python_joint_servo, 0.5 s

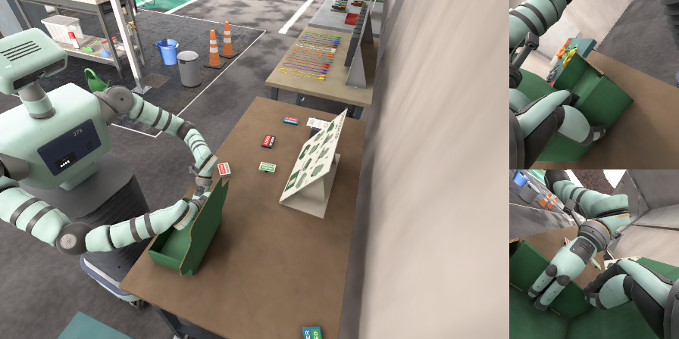R joints 72 11 -47 57 108 -61 -36, 552 146 886, 6 32 -94, 1 95 32, 0, tips 11 35 104, 18 41 105, 4 41 104. L joints 39 41 -27 100 96 -85 -18, 495 143 824, 10 -1 -99, -19 98 -3, 7, tips 13 -30 103, 18 -48 105, 4 -49 105. Torso joints 219. Base. Camera 942 -302 1695, -31 62 -72, 88 48 4
right.servo_j([1.262, 0.190, -0.817, 0.999, 1.879, -1.072, -0.625])
right.gripper.move(0.000)
right.move_thumb(0.011, 0.035, 0.104)
right.move_index(0.018, 0.041, 0.105)
right.move_middle(0.004, 0.041, 0.104)
left.servo_j([0.673, 0.708, -0.467, 1.739, 1.678, -1.484, -0.311])
left.gripper.move(0.007)
left.move_thumb(0.013, -0.030, 0.103)
left.move_index(0.018, -0.048, 0.105)
left.move_middle(0.004, -0.049, 0.105)
torso.move(0.219)
base.move(0.000, 0.000, 0.000)

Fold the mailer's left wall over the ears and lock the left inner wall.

right.servo_j([1.254, 0.169, -0.815, 0.951, 1.882, -1.072, -0.666])
right.move_thumb(0.012, 0.037, 0.103)
right.move_index(0.018, 0.039, 0.105)
right.move_middle(0.004, 0.042, 0.105)
left.servo_j([0.667, 0.688, -0.481, 1.699, 1.649, -1.468, -0.333])
left.gripper.move(0.000)
left.move_thumb(0.013, -0.031, 0.103)
left.move_index(0.018, -0.046, 0.104)
left.move_middle(0.004, -0.048, 0.104)
torso.move(0.218)
